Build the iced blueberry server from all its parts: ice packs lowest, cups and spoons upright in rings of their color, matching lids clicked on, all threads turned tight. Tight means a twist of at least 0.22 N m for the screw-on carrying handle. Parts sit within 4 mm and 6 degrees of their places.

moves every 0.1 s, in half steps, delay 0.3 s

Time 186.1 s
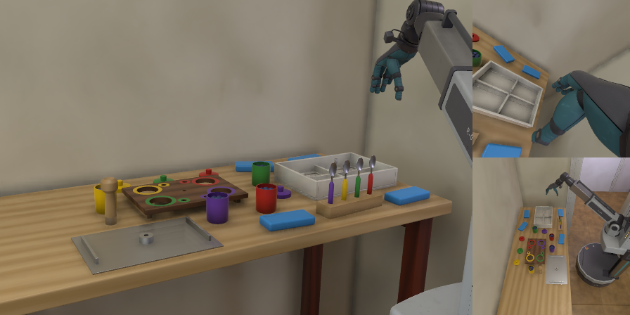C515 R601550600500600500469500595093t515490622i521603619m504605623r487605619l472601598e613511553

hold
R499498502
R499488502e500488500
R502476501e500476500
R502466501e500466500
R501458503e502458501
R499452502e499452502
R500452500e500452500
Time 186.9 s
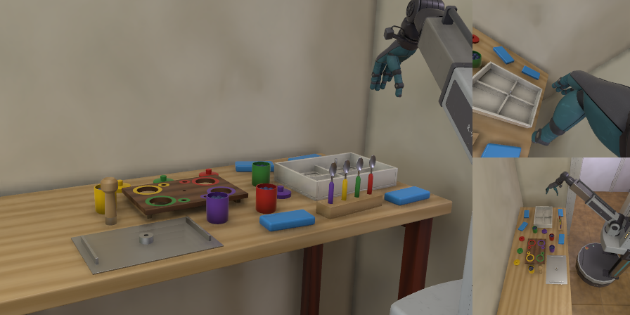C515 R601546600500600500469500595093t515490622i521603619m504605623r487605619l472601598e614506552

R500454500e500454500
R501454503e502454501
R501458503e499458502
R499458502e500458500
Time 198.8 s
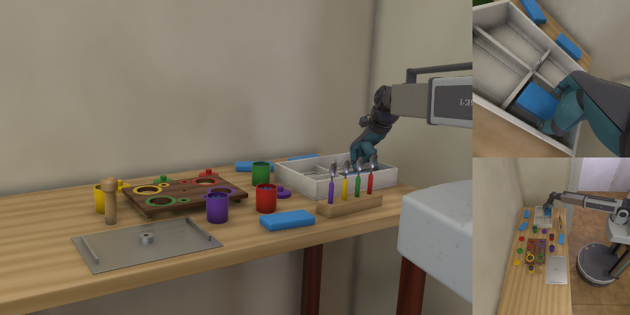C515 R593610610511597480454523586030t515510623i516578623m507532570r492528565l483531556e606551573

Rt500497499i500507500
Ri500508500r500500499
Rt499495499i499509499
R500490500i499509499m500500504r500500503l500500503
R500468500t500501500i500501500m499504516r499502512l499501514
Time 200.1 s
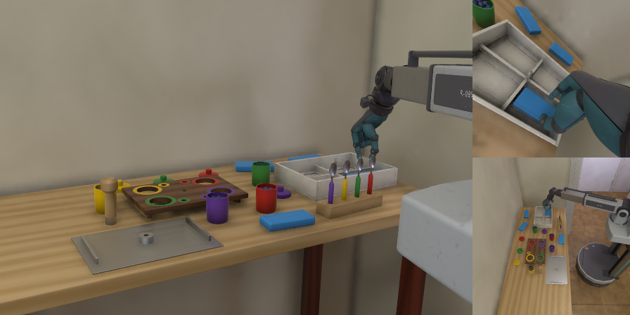C515 R593595610511597479454524586022t515518622i516576623m506535582r492530574l482531566e605537573

Rl500501502
Rl500501503 B494499500
Rm500500501l500500502 B481496500
B465494500
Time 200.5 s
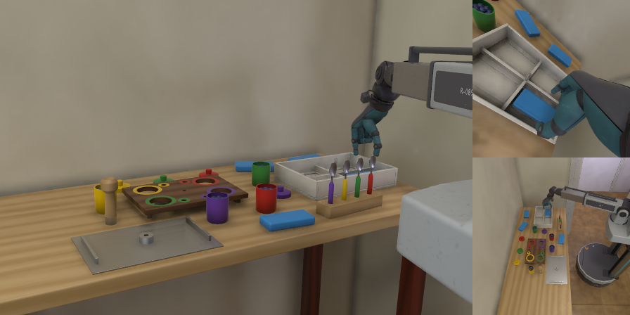C515 R593594610511597479454524586043t515505622i516590622m506536586r492531577l482532568e605537573

R506492494502500501500l500500501 B456492500
B454492500
B460493500
B473495500
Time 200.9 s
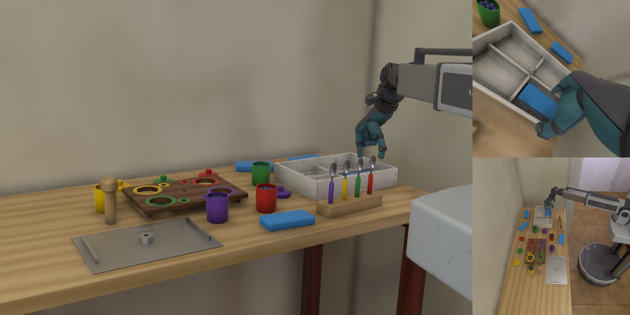C515 R598594600511597479454524586043t515505622i515590622m506536587r492532578l482532570e612537561

hold
hold
hold
hold
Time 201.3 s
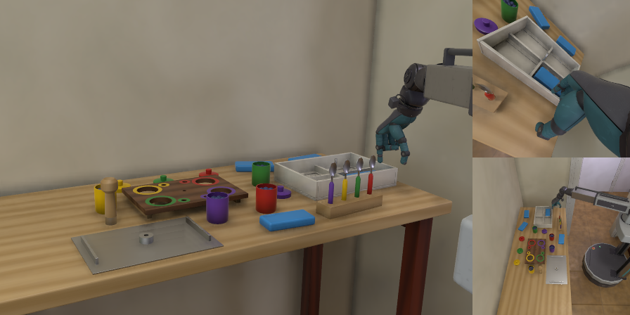C515 R606593586511597480454523586043t515505622i515590622m506536587r492532578l482532570e618537551

hold
R501500498
hold
hold
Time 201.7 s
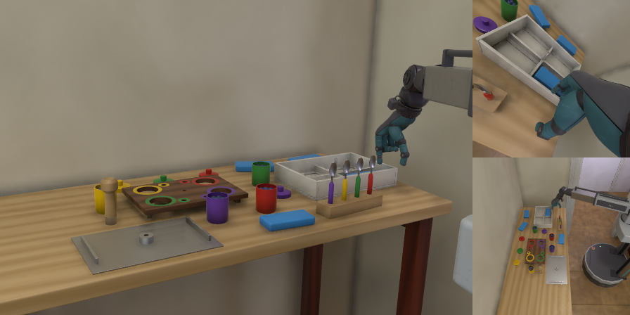C515 R605594587511597479454523586043t515505622i515590622m506536587r492532578l482532570e618537551

hold
R478484482
R453468466502502501500
R438460452503502502500
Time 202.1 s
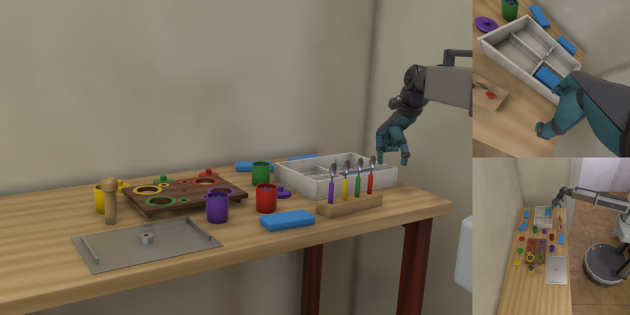C515 R605594587511597479454523586043t515505622i515590622m506536587r492532578l482532570e618537551

R431462448503502502500
R426468445
R424478444503502502500
R423492441502502504500
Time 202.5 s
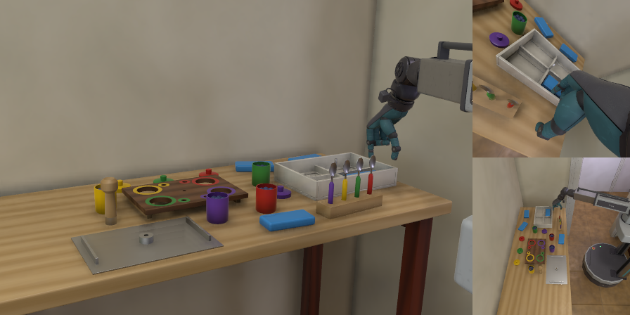C515 R593586578510598482455521587043t515505622i515590622m506536587r492532578l482532570e607531540

R423500441502502504500
R424506444
R424510444503502502500
R422514443
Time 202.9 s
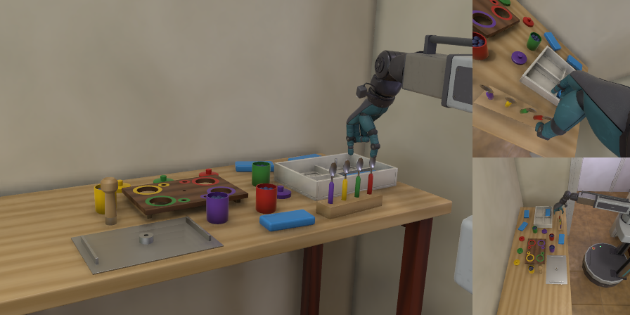C515 R575583565508598484456518588043t515505622i515590622m506536587r492532578l482532570e594529526

R423518441502500504500
R424522444502502504500
R427526446502502504500
R429534447503502502500
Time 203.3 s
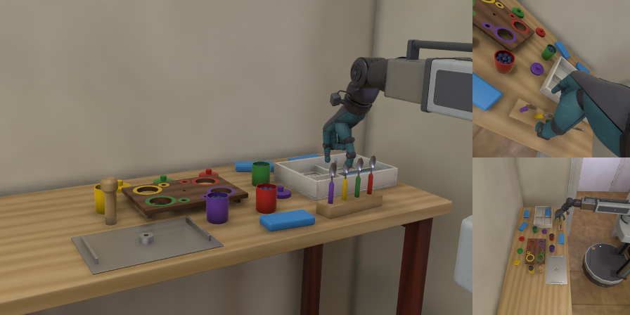C515 R558586552507599486457515589043t515505622i515590622m506536587r492532578l482532570e581532512

R431542448503502502500
R435552453
R444558458501500503500
R455556467501500503500
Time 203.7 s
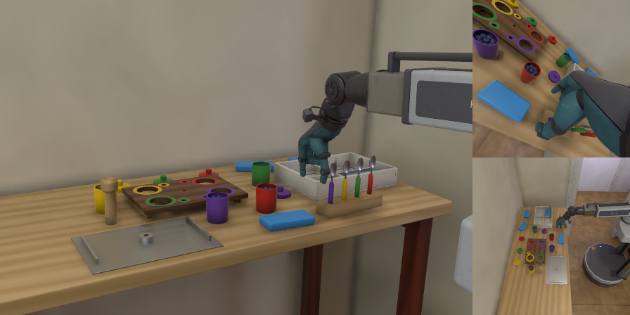C515 R542594539506599489459512590043t515505622i515590622m506536587r492532578l482532570e568538500

R467546474501502503500
R482524487
R495508497
hold
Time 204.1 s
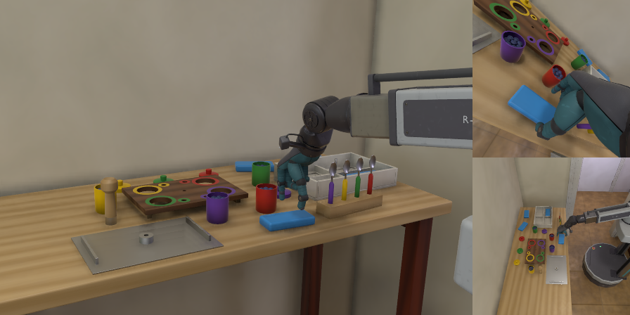C515 R532606531505599490459511591043t515505622i515590622m506536587r492532578l482532570e560548493

hold
hold
hold
R502498504
hold
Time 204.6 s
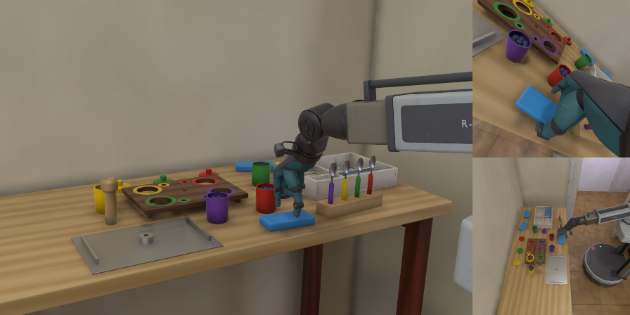C515 R531607531504599490459511591043t515505622i515590622m506536587r492532578l482532570e559549493

R503498502
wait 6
R501514505
R500526507i500498500
R501530505t500504500i500495501
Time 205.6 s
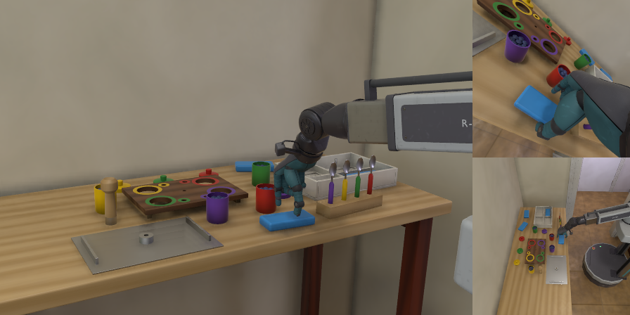C515 R531606531504599490459511591043t515505622i515590622m506536587r492532578l482532570e559549493

R503526502i500496501
R502514501
Ri500496500
Ri500495500
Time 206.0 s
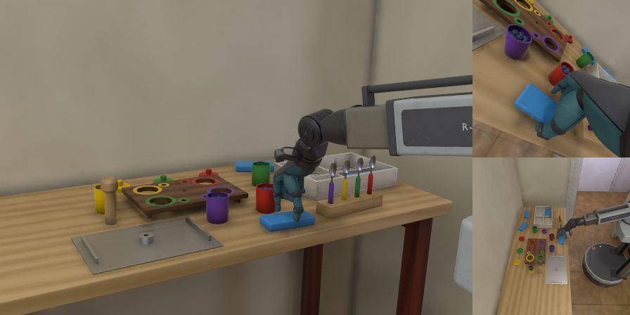C515 R531612531504599490459511591040t515506622i515587622m506536587r492532578l482532570e559554494

Rt500501500
Rt500502500i500494500
Rt500503499i500492500
Rt500504499
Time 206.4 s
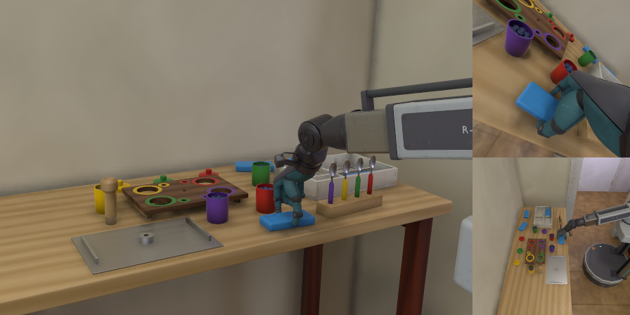C515 R531613531504599490459511591035t515509622i516582623m506536587r492532578l482532570e559554494

Rt500502500i500497500
Rt500509500i500492500m500499497r500499497l501500498
Rt500514498i501486499m500498496r500499496l501499496
Rt500516498i501483499m500498496l502499496
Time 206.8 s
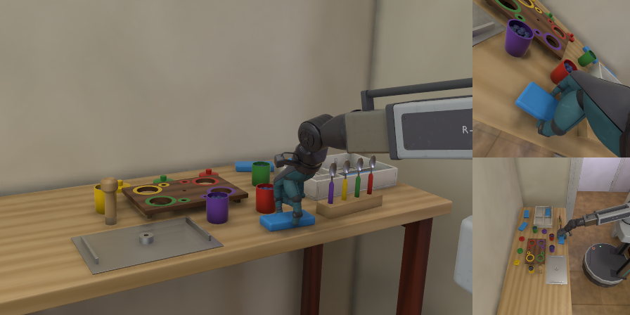C515 R531613531504599490459511591032t515510622i515578623m506536587r492532578l482532570e559554494

Rt501517497i502482498m500498496r500499496l502499496
R502496504m500498496r500499496l502500496
R503470506m500498496r500499496l501499496
R506438510m500499496r500499496l501499496
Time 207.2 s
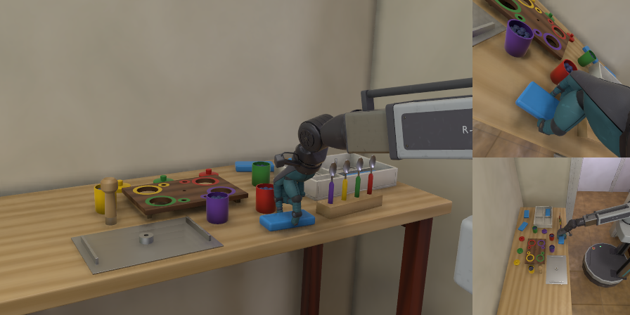C515 R531613531504599490459511591029t515512622i515578623m507534583r492531575l483531566e559554494

R513414521500498500500m500499496r500499496l500499496
R518406533498498499500m500499496r500499496
R522404541497498498500m500499496r500499496l500500498
R524408546m500499496r500499496l500501498
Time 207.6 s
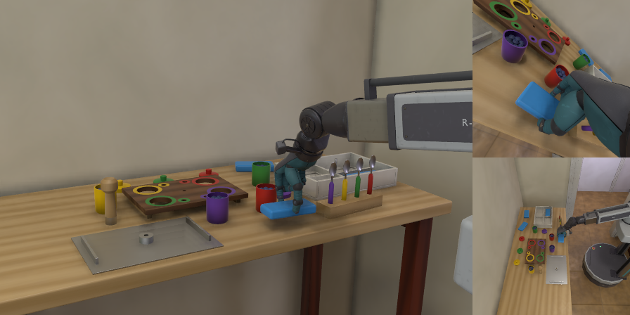C515 R533598535504599490459511590027t515512622i516578623m507532577r492529570l484530560e560544495

R529418557497498498500
R534436569497496498500t500515498m500500498r500500497
R542470583497496498500
R545504589495496497500m500501498r500501497l501500500
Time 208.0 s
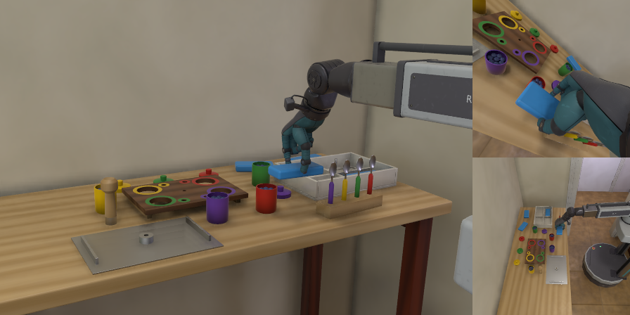C515 R537581544506599488458513590027t515513622i516578623m507531573r492528566l483531558e564528506

R546526592495496497500
R547536590497496498500
R546542587497498498500
R545542586497498498500
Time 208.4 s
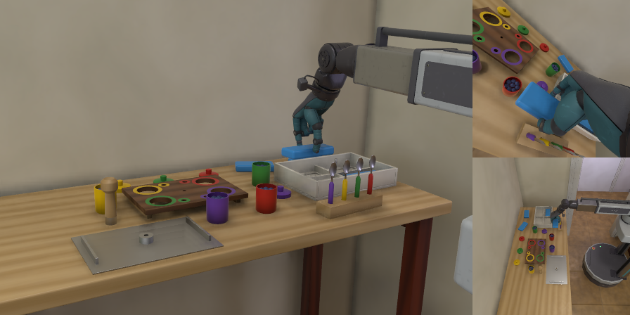C515 R546580562508598484455517588028t515512622i516578623m507532571r492529565l483531557e570526525

R545542586497496498500
R543540585497496498500
R536538572497498498500
R529532554499498497500
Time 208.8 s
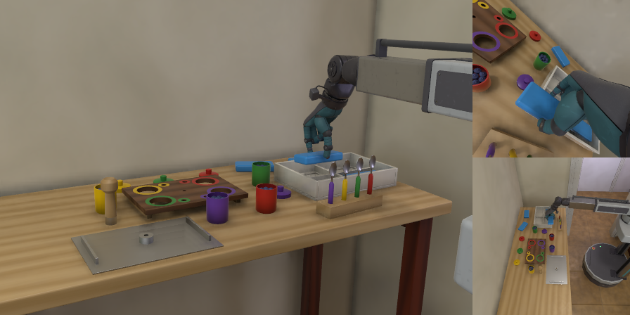C515 R556589581510598481453521586028t515512622i516578623m507532571r493529564l483531557e577533545

R517516531t502516497m500501499
R506504510500500500500
hold
hold
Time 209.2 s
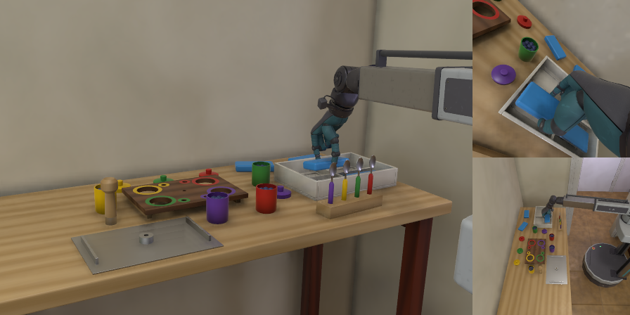C515 R562596593511597480452523585028t515512622i516578623m507532571r493529564l483531557e581539558

hold
hold
R501498498
R499498497
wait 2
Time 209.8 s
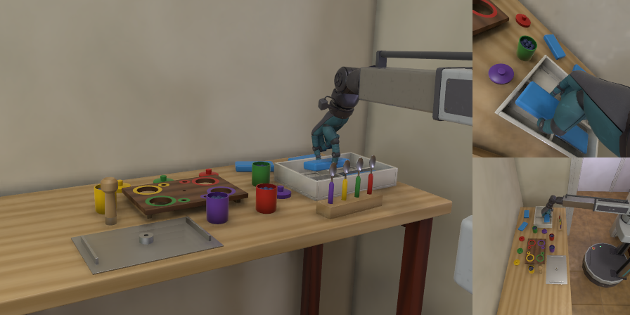C515 R562596593511597479452523585028t516512622i516578623m507533570r493529564l483531557e581539558

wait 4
R502516501
R501536498
R501548498
R502548501
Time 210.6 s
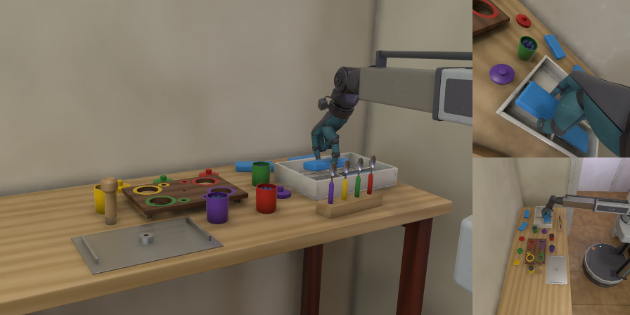C515 R562597593511597480452523585028t516512622i516578623m507533570r493529564l483531557e581540558

R502542501
R502532501
R500518500
hold
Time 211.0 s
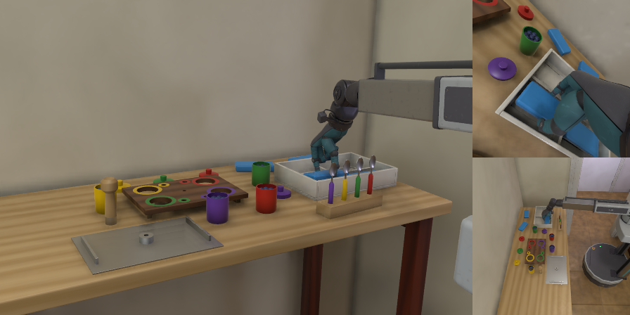C515 R562607593511597479452524585028t516512622i516578623m507533570r493529564l483531557e581549558

hold
R501502503t499516497
Rt500512498i501487499
Rt500504500i500496500r500500499
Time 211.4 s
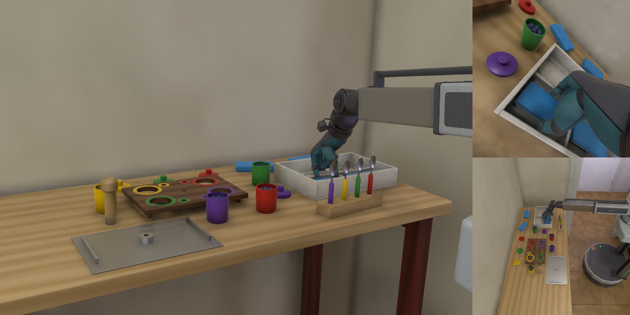C515 R562610593511597480452523585028t516512622i515577623m507533570r493529564l483531557e581551557

Rt501500500i500501500r500500501
Rt500499500r499500500
Ri500502500r500500499
Rt500500499r500500499
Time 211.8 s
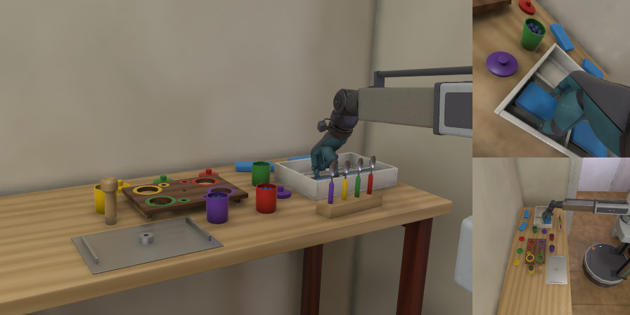C515 R562610593511597480452523585030t516510623i515577623m507533570r493529565l483531557e581551557

Rt500498499i500505500
Ri500506500
Rt500497500i500507500
R502500501500502500500t500496500i500508500
R500482500t498499499m500504517r499503513l499501512
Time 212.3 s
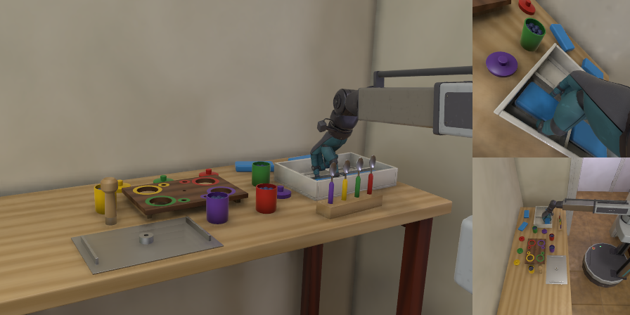C515 R562610593511597480452523585030t516510622i516577623m507533570r493529565l483531557e581551558

R500462500t499505499i499501500m500503515r499502512l499501513
R502452501t500512499i500493500m500502509r499501506l500501508
R502450501t500514499i500488500m500499498r499499497l500501500
R500450500t500506500i500495500m500499498r500499497l501500499
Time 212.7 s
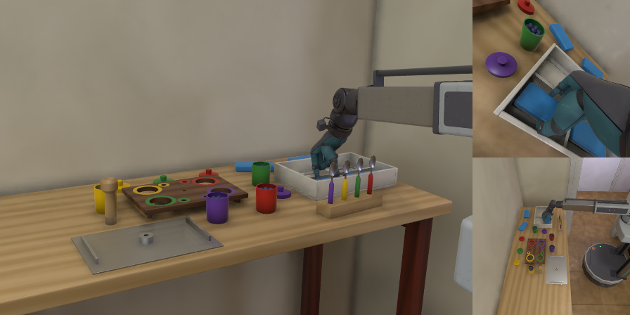C515 R562606593511597480453523585034t515509622i516582623m507535582r492530574l483531565e581547557

R500454500t500493501i500509500m500501502r500500501l500501502
R502472501t499485501i499518499m499502506r500501503
R502490501t500486500m500501503r500501503
Rm500501503r500501502l500501502
